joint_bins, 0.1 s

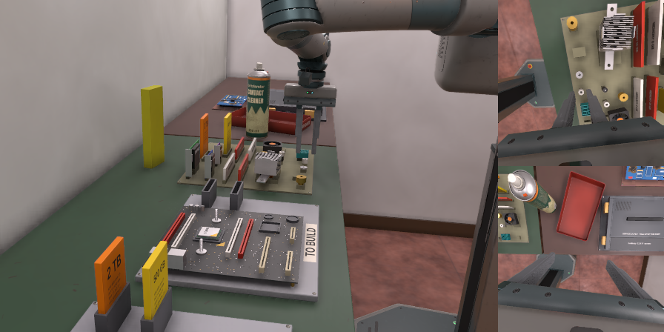R joints 100 59 -83 125 -77 99 -113, 475 -297 270, 0 0 -100, 0 -100 0, 128. L joints 89 36 -110 130 -104 75 13, 437 145 50, 0 1 -100, 99 13 0, 28. Torso joints 792. Base. Camera 265 1342 411, 25 -91 -33, -96 -27 3

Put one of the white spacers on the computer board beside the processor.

128 128 128 128 128 128 128 255 127 128 128 127 127 128 128 57 128 128 128 128
